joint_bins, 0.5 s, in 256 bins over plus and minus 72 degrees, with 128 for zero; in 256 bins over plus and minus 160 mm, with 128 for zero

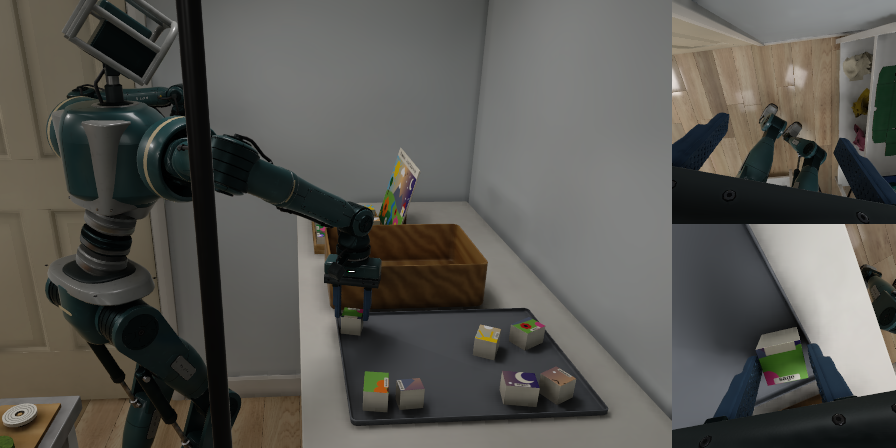R joints 61 119 -91 111 -86 60 142, 188 -570 46, 0 0 -100, -49 87 0, 49. L joints 101 65 -91 121 -81 95 -99, 379 263 191, 0 0 -100, 42 -91 0, 110. Torso joints 403. Base. Camera -613 -1199 630, 72 60 -35, 65 -76 1

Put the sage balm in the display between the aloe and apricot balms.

128 127 127 128 127 127 128 90 128 128 128 128 128 128 128 255 128 128 128 128
